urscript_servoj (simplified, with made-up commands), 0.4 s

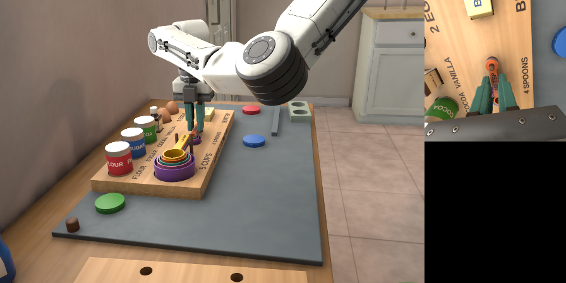R joints -51 49 90 99 -50 -95 -136, 743 -68 71, 0 -1 -100, -100 0 0, 15. Torso joints 528. Base. Camera 502 810 436, 20 -89 -41, -98 -20 -4
servoj([-0.8834, 0.8587, 1.5634, 1.7194, -0.8656, -1.6665, -2.3651])
rq_move(213)
set_torso([0.528])
set_base([0.000, 0.000, 0.0000])

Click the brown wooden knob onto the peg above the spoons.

servoj([-0.8879, 0.8710, 1.5527, 1.7308, -0.8801, -1.6802, -2.3552])
rq_move(152)
set_base([0.000, 0.000, 0.0001])
